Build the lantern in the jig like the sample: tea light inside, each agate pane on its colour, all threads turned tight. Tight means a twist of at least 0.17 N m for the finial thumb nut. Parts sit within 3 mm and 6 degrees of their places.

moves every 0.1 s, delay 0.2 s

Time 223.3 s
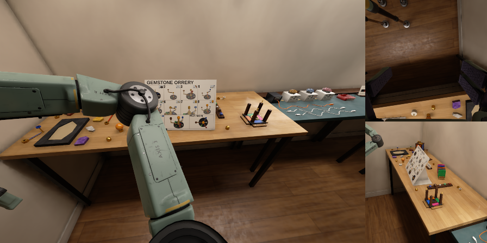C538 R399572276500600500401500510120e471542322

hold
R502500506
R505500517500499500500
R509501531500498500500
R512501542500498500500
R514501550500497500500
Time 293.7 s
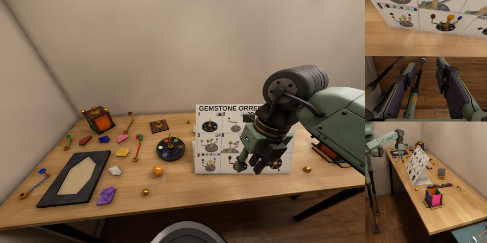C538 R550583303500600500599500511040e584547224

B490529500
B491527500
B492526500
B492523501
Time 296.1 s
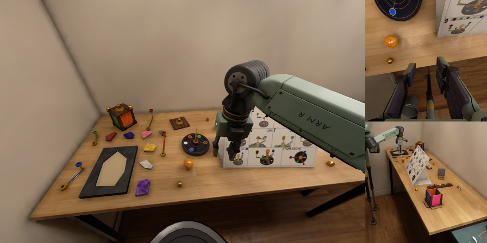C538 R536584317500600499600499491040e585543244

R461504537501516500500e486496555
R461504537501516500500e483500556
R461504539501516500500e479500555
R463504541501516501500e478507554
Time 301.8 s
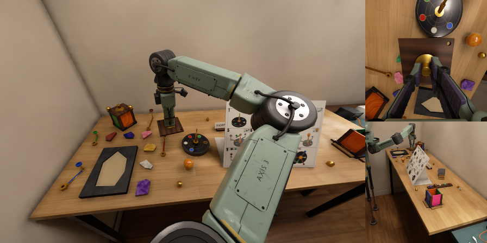C538 R486585362501600502529501404018e557542309

R534487458499503500500
R542489466499503500500
R550491473499503500500
R553493480499503500500
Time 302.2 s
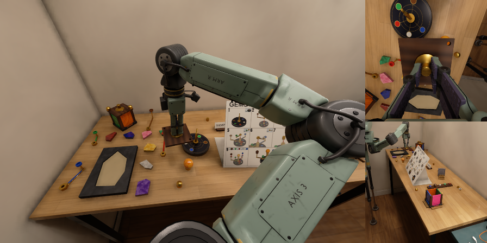C538 R497578340500600501525501403018e569539294

R553494484
R555494486499502500500
R556494487499503500500e516508457
R556495488e510498451
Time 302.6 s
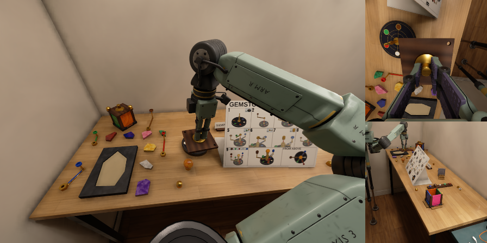C538 R519576331500600501521501402018e581544275

R556495487500502499500e505495452
R555494488500502499500e504500459
R556494488500503500500e500496460
R555495488e499498465
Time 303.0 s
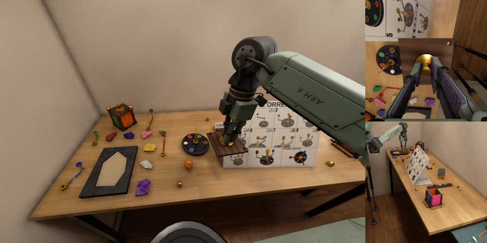C538 R543573326500600500518500402018e586545256

R555494487500502499500e496496469
R555494487500502499500e495495472
R554494488500503499500e497498479
R555495488e499502485
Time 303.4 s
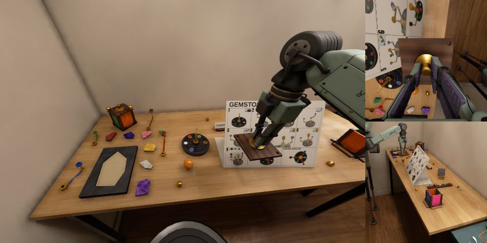C538 R567571321500600500514500401018e586544240

R551499489500502500500e498500488
R543505491500502500500e497499489
R531510494e498499491
R517516497500501499500
